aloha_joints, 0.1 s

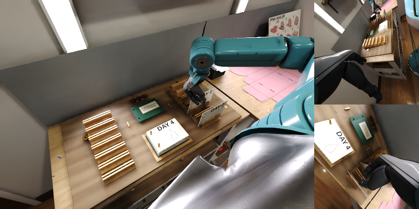R joints 108 92 -111 128 68 -89 37, 295 -448 970, -54 -23 -81, 84 -15 -52, 14, tips 15 32 125, 22 61 126, 4 61 125. L joints 60 95 -52 124 114 -59 -36, 361 330 1055, 0 0 -100, -49 87 0, 96, tips 15 12 123, 21 -106 124, 4 -106 125. Torso joints 333. Base. Head -42 48. Camera 118 -53 1387, 50 -45 -74, -67 -74 0
[1.045, 1.652, -0.904, 2.158, 1.995, -1.027, -0.635, 1.00, 0.015, 0.012, 0.123, 0.021, -0.106, 0.124, 0.004, -0.106, 0.125, 1.880, 1.614, -1.941, 2.240, 1.195, -1.554, 0.643, 0.15, 0.015, 0.032, 0.125, 0.022, 0.061, 0.126, 0.004, 0.061, 0.125, 0.333, 0.000, 0.000, 0.000, -0.738, 0.831]

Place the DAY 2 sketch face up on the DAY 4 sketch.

[1.045, 1.653, -0.903, 2.159, 1.995, -1.027, -0.634, 1.00, 0.015, 0.012, 0.123, 0.021, -0.106, 0.124, 0.004, -0.106, 0.125, 1.869, 1.925, -1.922, 2.348, 1.040, -1.362, 0.540, 0.15, 0.015, 0.031, 0.124, 0.022, 0.061, 0.126, 0.004, 0.061, 0.125, 0.333, 0.000, 0.000, 0.000, -0.738, 0.831]
